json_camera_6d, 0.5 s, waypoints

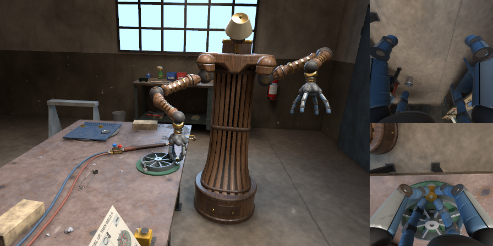R -49 234 1729, -3 95 31, -78 17 -60, 24, tips 0 -20 179, 22 2 179, -2 23 179, -24 -1 179. L 784 -72 1613, -4 100 -2, 74 4 67, 195, tips 0 110 179, 110 0 179, 0 -110 179, -110 0 179. Base. Camera 1571, 3 -95 -31
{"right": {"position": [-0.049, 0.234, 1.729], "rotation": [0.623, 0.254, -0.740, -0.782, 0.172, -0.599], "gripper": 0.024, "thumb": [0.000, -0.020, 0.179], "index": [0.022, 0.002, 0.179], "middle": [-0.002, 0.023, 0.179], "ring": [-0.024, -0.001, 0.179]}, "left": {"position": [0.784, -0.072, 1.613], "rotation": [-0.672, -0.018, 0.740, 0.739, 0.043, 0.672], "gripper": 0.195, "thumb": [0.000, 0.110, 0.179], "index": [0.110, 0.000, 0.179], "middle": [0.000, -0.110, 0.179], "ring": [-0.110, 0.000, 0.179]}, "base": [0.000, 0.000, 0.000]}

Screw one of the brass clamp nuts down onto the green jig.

{"right": {"position": [-0.050, 0.234, 1.729], "rotation": [-0.294, 0.286, -0.912, -0.956, -0.114, 0.272], "gripper": 0.009, "thumb": [0.000, -0.005, 0.171], "index": [0.001, 0.000, 0.167], "middle": [0.000, 0.000, 0.166], "ring": [-0.001, 0.000, 0.166]}, "left": {"position": [0.783, -0.072, 1.613], "rotation": [-0.672, -0.018, 0.740, 0.739, 0.044, 0.672], "gripper": 0.195, "thumb": [0.000, 0.110, 0.179], "index": [0.110, 0.000, 0.179], "middle": [0.000, -0.110, 0.179], "ring": [-0.110, 0.000, 0.179]}, "base": [0.000, 0.000, 0.000]}
